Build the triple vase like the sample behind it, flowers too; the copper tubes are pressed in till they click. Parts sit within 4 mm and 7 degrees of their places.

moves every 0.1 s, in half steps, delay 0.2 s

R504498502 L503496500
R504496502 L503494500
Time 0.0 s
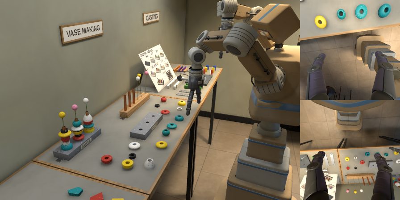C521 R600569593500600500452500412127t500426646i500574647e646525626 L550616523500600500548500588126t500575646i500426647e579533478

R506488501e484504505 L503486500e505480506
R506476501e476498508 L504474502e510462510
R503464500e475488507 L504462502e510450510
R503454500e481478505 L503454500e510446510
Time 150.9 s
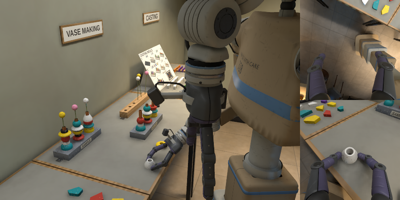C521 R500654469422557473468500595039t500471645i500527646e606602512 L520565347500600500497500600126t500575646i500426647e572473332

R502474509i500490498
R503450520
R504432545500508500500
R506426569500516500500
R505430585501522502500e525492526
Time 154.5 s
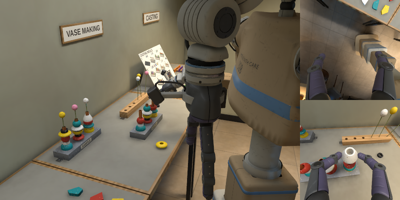C521 R505619570430558542551500586039t500471645i500527646e613593541 L520565347500600500497500600126t500575646i500426647e572473332

R506508501
R506516501
R503520500
R502526499
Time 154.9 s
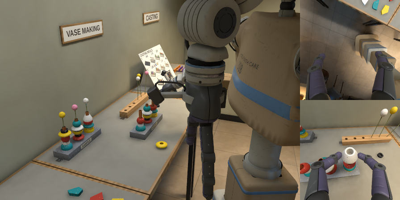C521 R505620570430557542551500586039t500471645i500527646e614594540 L520565347500600500497500600126t500575646i500426647e572473332

R502532499
R503534500
R503532500e498502494
R502524499e498502497
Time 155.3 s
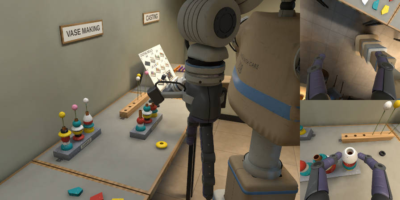C521 R505627570430557542551500586039t500471645i500527646e614595538 L520565347500600500497500600126t500575646i500426647e572473332

R503514500e497502500
R502506499
hold
hold
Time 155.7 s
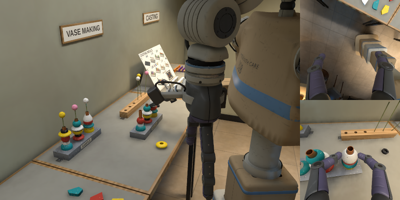C521 R505632570430557542551500586039t500471645i500527646e614595538 L520565347500600500497500600126t500575646i500426647e572473332

hold
R503498500t500504500i500494499
R503500500t500501500i500499500
R503498500t500498500i500502500
R503492500t500496500i500504500
R503482500t500489500i500512500
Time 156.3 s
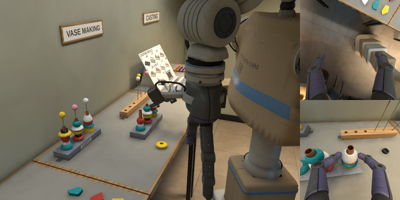C521 R505632570430557542551500586041t500471646i500528646e614595537 L520565347500600500497500600126t500575646i500426647e572473332

R503472498
R507458487500498500500
R512446473500494500500
R515444448500488500500
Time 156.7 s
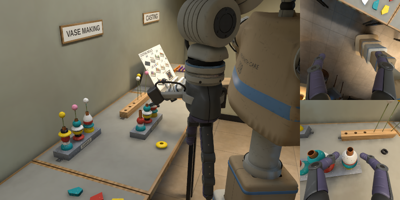C521 R506628569430557542551500586061t500461646i500538646e615594538 L520565347500600500497500600126t500575646i500426647e572473332

R518454425500484500500e523496484
R519474407500480500500e526502465
R517496398500476500500e528506451
R515514395500474500500e527506446
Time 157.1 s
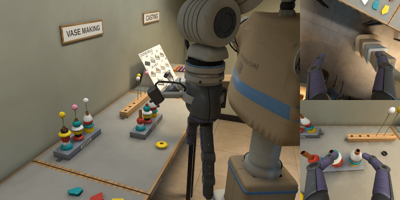C521 R509618554426557534541500591064t500460646i500540646e620594535 L520565347500600500497500600126t500575646i500426647e572473332

R514524398500474500500e527502454
R512534402498472501500e525498463
R512542405498472501500e521496471
R512548407500474500500e516496475
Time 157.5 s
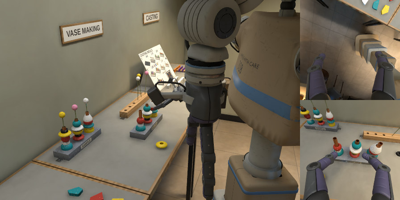C521 R511622535421557522526499597064t500460646i500540646e625594524 L520565347500600500497500600126t500575646i500426647e572473332

R513554409500476500500
R510558419498480501500
R509558430498482501500
R508548451
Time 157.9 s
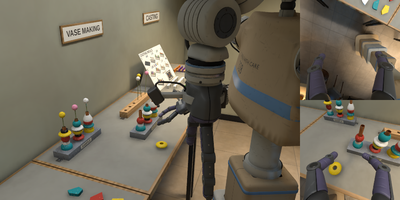C521 R513633515418557507509499600064t500460646i500540646e627594518 L520565347500600500497500600126t500575646i500426647e572473332

R505540468
R505530486
R504522495499498498500
R503514500
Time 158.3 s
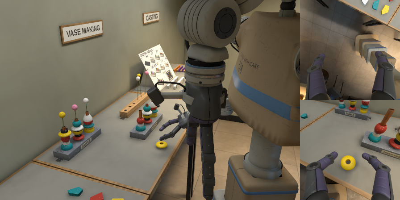C521 R513643505418557502503500600064t500460646i500540646e627595514 L520565347500600500497500600126t500575646i500426647e572473332

R502508503
R502502503
hold
hold
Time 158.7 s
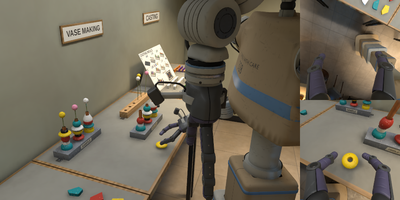C521 R514646505418557501502500600064t500460646i500540646e626595515 L520565347500600500497500600126t500575646i500426647e572473332

hold
R501498502
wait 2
R502520503
R505540504
R504540502
R503530500
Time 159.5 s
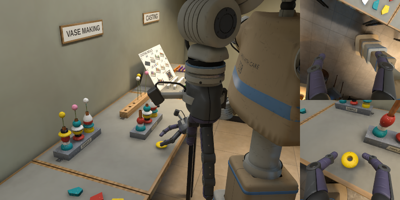C521 R514651505418557502502500600064t500460646i500540646e625595515 L520565347500600500497500600126t500575646i500426647e572473332

R501516502
hold
hold
hold
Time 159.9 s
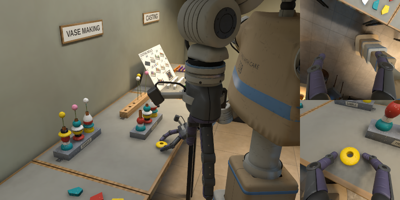C521 R514654505418557502502500600064t500459646i500540646e624596515 L520565347500600500497500600126t500575646i500426647e572473332

Rt500512500i500488500
Rt500503500i500495500
R503500500500500500500t500507499i500490499
Rt500508499i500487498
Rt500509499
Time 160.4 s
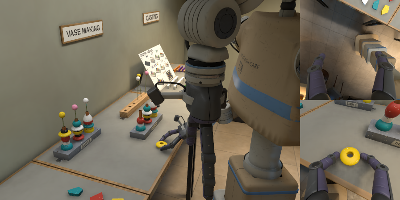C521 R514654505418557502502500600053t500465646i500534646e624596515 L520565347500600500497500600126t500575646i500426647e572473332

Rt500509499
R502500503i500489498
hold
R501486504
R498460507500502500500
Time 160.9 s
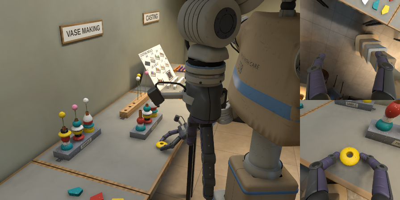C521 R514654505418557502502500600049t500466646i500532646e624596515 L520565347500600500497500600126t500575646i500426647e572473332

R488430514500508500500
R481408525500514500500
R470400536500518500500
R460402544501522502500e463518463
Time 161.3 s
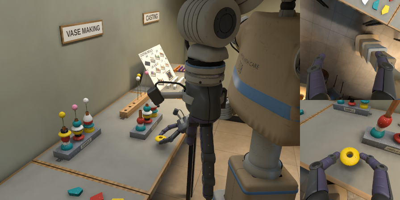C521 R512642508418557506507500600049t500466646i500532646e625595513 L520565347500600500497500600126t500575646i500426647e572473332

R454408548501524502500
R449414555500524500500
R445424560500524500500
R442440563500520500500
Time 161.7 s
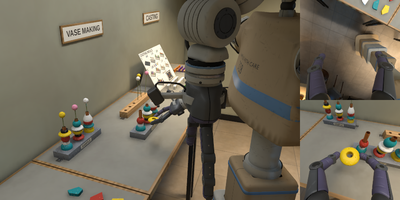C521 R502623518420557519523500597049t500466646i500532646e614600504 L520565347500600500497500600126t500575646i500426647e572473332

R447464559500516500500e405514495
R458492548500510500500e441510525
R474510535e473506531
R489516519e493502521
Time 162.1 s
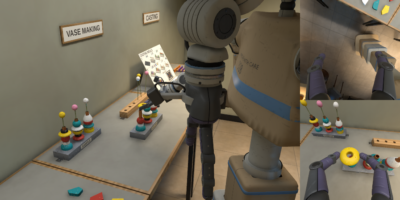C521 R491616531423558527534500594049t500466646i500532646e597603502 L520565347500600500497500600126t500575646i500426647e572473332

R496514508501502502500e503500513
R501512502
R502508499
hold
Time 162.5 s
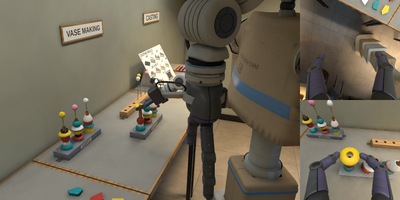C521 R489618532423557529535500594049t500466646i500532646e597603505 L520565347500600500497500600126t500575646i500426647e572473332

R501498502
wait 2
R501502502
R501508502
R502514503500500503500
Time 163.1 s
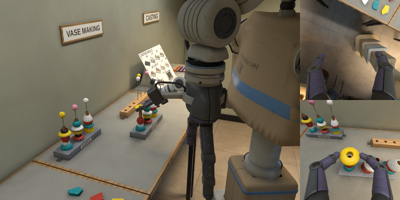C521 R489619532423557529535500594049t500466646i500532646e597603505 L520565347500600500497500600126t500575646i500426647e572473332

R502520503
R502532503
R501542502
R503540500
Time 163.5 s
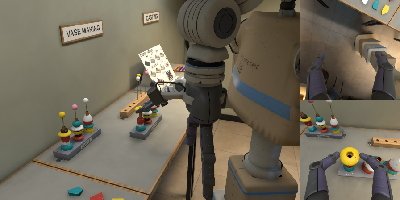C521 R489624532422556529535500594049t500466646i500532646e600603507 L520565347500600500497500600126t500575646i500426647e572473332

R503528500
R503512500
hold
hold
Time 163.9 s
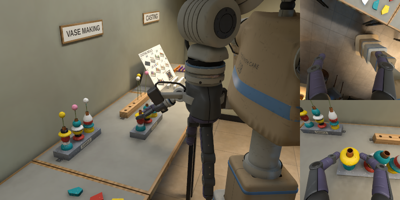C521 R489631532422556529535500594049t500466646i500532646e601603507 L520565347500600500497500600126t500575646i500426647e572473332

R501500502t500506499i500492499
Rt500502500i500497500
R502496503t500499500i500501500
R502492503t500497500i500503500
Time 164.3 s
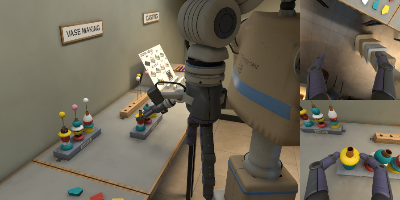C521 R489631532422556529535500594050t500466646i500533647e601603507 L520565347500600500497500600126t500575646i500426647e572473332

R501484502t500495500i500505500
R502472503t500495500i500506500
R504456512500502500500t500497500i500504500
R505442526500506500500
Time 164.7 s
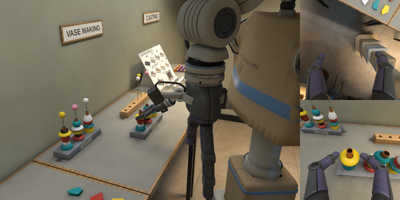C521 R489627533422556529535500594060t500461646i500537647e601603507 L520565347500600500497500600126t500575646i500426647e572473332

R512438551500512500500
R519444576499516498500e474504522
R524460596500520500500e484502538
R525478604500522500500
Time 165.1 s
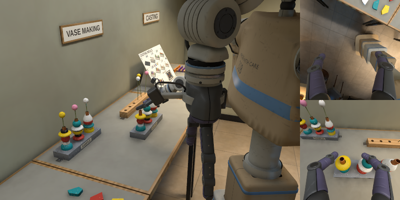C521 R492617542425557534541500591061t500461646i500538646e597603509 L520565347500600500497500600126t500575646i500426647e572473332

R528496608500524500500
R531508608500526500500
R530518606500528500500
R530522603500528500500
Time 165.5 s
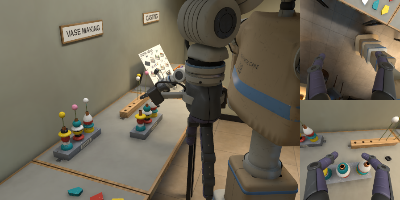C521 R497615564432557546556500583061t500461646i500538646e597603517 L520565347500600500497500600126t500575646i500426647e572473332

R530528603500528500500
R529532602502528499500e485498527
R527538600502526499500e484496528
R529542599500526500500e480496526
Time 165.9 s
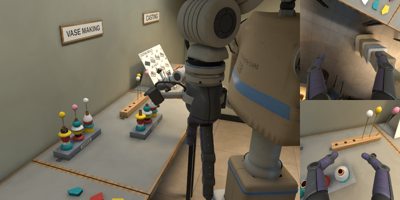C521 R503621585442557558571500571061t500461646i500538646e595603521 L520565347500600500497500600126t500575646i500426647e572473332

R528546595500524500500e477496526
R526550592500522500500e474496528
R524554583500518500500e472494527
R522556574500516500500e472492527
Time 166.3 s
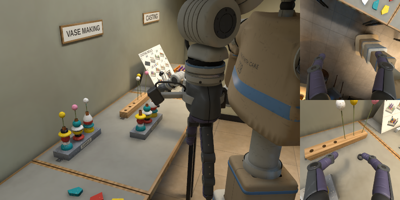C521 R509632608454557568583500556062t500461646i500538646e591602527 L520565347500600500497500600126t500575646i500426647e572473332

R516550553500510500500
R510540533
R507530515
R504520505
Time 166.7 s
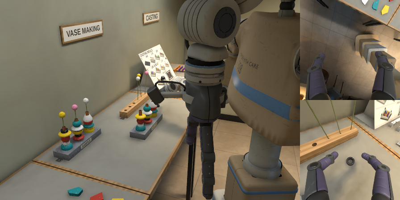C521 R512642618458558570586500551062t500461646i500538646e587601532 L520565347500600500497500600126t500575646i500426647e572473332

R502512499
R502508499
hold
hold
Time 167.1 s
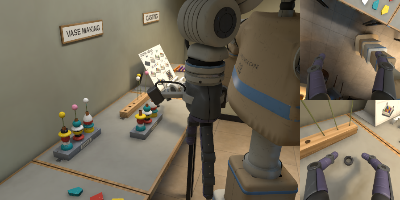C521 R512646618458557570586500551062t500461646i500538646e586600532 L520565347500600500497500600126t500575646i500426647e572473332

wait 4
R502496499
hold
hold
R502498499
R502502499
R499518496
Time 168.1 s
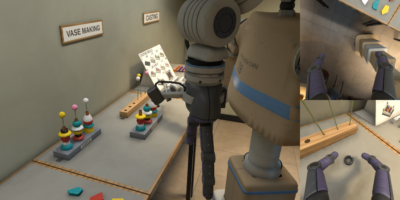C521 R512646618458557570586500551062t500461646i500538646e586600532 L520565347500600500497500600126t500575646i500426647e572473332

R498536494
R499540496
R502530499
R502514499
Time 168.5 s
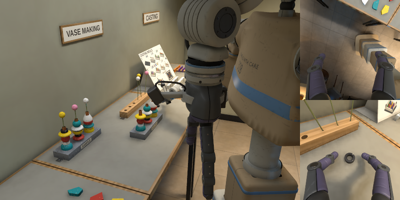C521 R512652618458557570586500551062t500461646i500538646e584600532 L520565347500600500497500600126t500575646i500426647e572473332

hold
hold
hold
Rt500512500i500488500
hold
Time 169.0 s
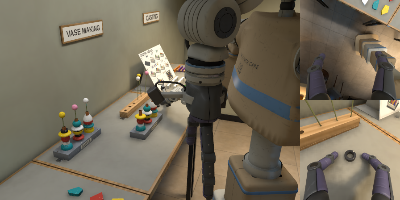C521 R512654618458557570586500551062t500461646i500539646e583600532 L520565347500600500497500600126t500575646i500426647e572473332

Rt500512500i500488500
Rt500513500i500488500
Rt500512500i500488500
Rt500503499i500497499
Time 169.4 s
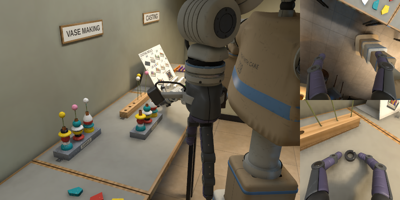C521 R512654617458557570586500551033t500476647i500525647e583600532 L520565347500600500497500600126t500575646i500426647e572473332

Rt500505498i500492498
Rt500508497i500488496
Ri500489497
hold
